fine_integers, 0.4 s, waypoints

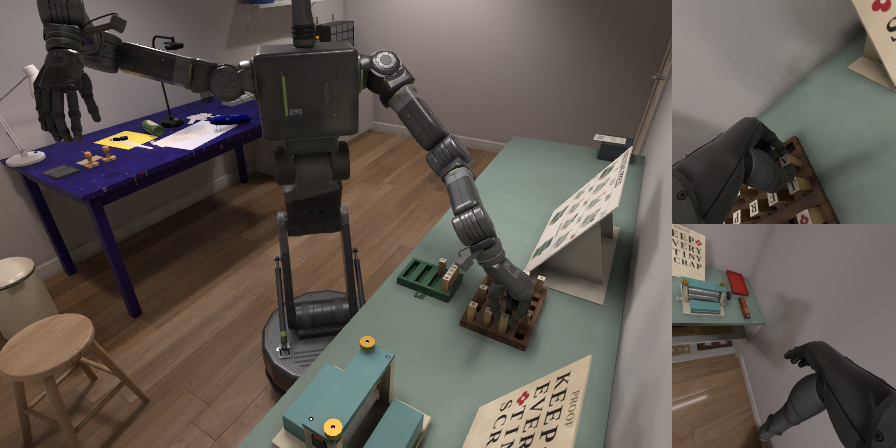R 395 -463 479, 0 0 -100, 100 0 0, 96, tips 15 -12 123, 21 106 124, 4 106 125, -13 107 122, -28 104 102. L 629 364 58, 0 -1 -100, -67 -74 0, 4, tips 15 -32 124, 16 -60 126, 7 -44 74, -10 -41 65, -21 -39 59. Base. Camera 1251 -74 722, -85 10 -52, 13 99 -3
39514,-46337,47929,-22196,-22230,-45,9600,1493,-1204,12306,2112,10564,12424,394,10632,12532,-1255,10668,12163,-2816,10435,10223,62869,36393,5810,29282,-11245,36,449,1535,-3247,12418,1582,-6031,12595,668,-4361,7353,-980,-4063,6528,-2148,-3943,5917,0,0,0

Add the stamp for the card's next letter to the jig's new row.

39502,-46320,47941,-22198,-22232,-49,9600,1492,-1200,12307,2112,10562,12425,393,10631,12533,-1256,10666,12164,-2816,10434,10224,62876,36415,7760,29281,-11243,36,0,1609,-4578,12012,1782,-4831,12095,672,-4374,6833,-976,-4060,5997,-2044,-4048,5497,-3,3,-3
